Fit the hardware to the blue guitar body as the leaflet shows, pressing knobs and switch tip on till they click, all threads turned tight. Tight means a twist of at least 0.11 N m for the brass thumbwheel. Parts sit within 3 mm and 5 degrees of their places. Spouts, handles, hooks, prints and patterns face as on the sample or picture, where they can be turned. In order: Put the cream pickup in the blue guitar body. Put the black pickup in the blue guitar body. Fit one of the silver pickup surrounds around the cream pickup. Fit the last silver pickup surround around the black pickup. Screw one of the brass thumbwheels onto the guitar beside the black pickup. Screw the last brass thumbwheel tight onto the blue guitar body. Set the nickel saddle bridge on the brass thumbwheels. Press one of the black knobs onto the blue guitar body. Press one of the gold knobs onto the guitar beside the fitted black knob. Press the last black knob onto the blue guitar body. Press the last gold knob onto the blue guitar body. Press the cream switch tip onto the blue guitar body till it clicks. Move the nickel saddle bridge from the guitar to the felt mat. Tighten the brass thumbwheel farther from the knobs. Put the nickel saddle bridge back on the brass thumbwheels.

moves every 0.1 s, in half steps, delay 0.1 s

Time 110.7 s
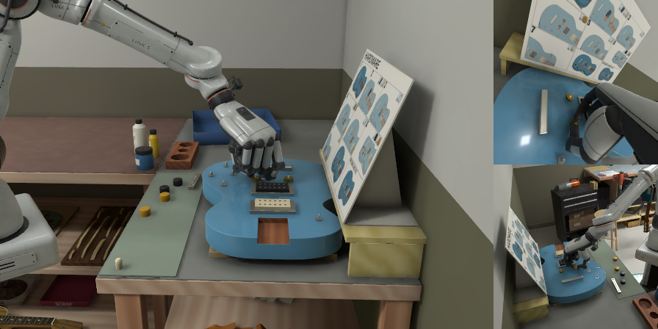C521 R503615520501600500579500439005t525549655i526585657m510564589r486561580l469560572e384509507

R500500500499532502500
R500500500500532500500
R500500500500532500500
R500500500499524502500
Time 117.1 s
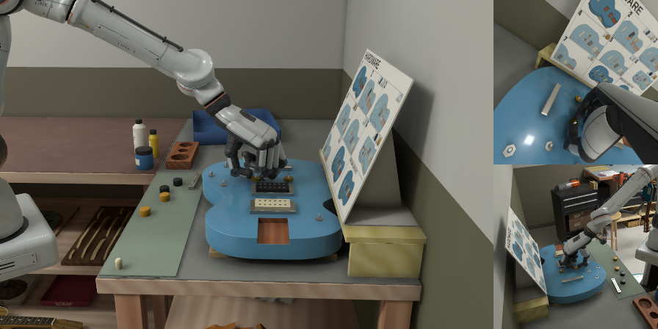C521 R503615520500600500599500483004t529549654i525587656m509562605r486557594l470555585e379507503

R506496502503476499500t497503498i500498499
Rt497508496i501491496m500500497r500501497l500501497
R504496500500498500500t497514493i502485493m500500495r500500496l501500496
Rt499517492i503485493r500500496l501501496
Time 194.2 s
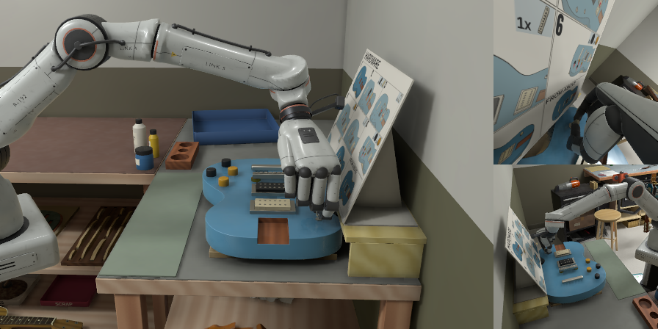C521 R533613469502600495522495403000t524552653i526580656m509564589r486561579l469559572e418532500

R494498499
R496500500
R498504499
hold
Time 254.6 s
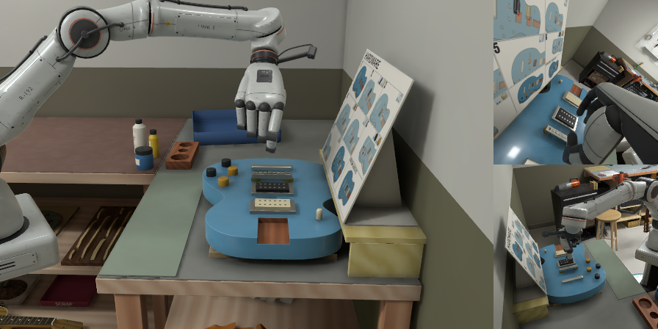C521 R512591517501600500491500400028t523532656i523600657m509562604r486557589l469557581e412529518

R469428471r500500503
R467454471t500500499r500500503l501499501
R477488477l501499501
R488510488
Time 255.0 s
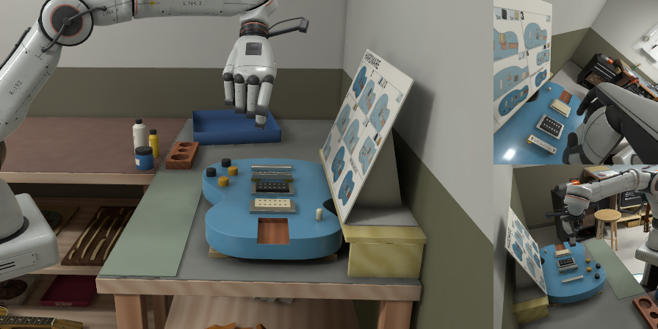C521 R506578511501600500491501400028t523532655i523601657m509562605r486557593l470556584e405523514

R494518498
R496512498498502499500
R498506499
R498502499
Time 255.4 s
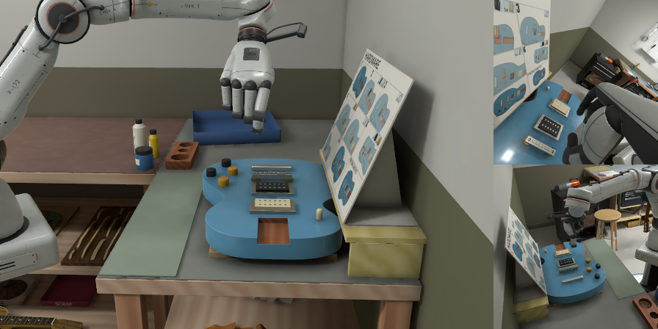C521 R505581510501600500490500400028t523532655i523601657m509562605r486557594l470555585e404521513

R498500499
hold
hold
hold
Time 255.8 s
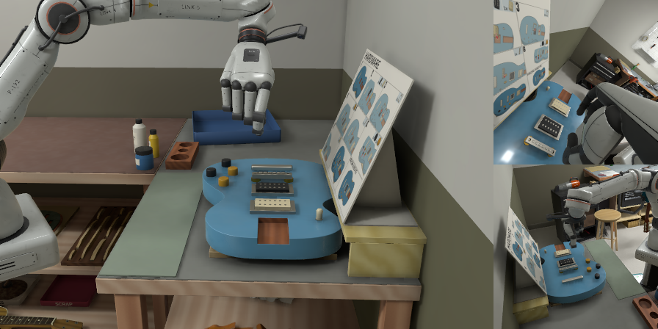C521 R505582510501600500490500400028t523532655i523601657m509562605r486557594l470555585e404521513

hold
hold
hold
hold
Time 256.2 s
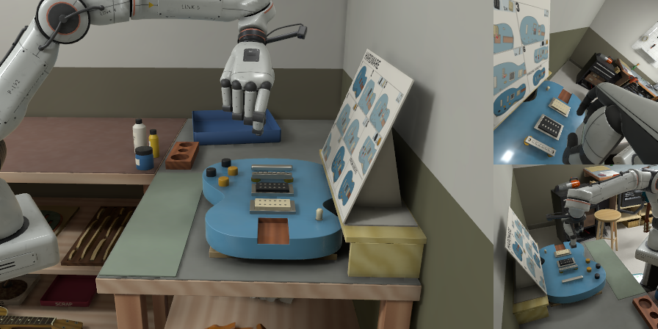C521 R505582510501600500490500400028t523532655i523601657m509562605r486557594l470555585e404521513

done
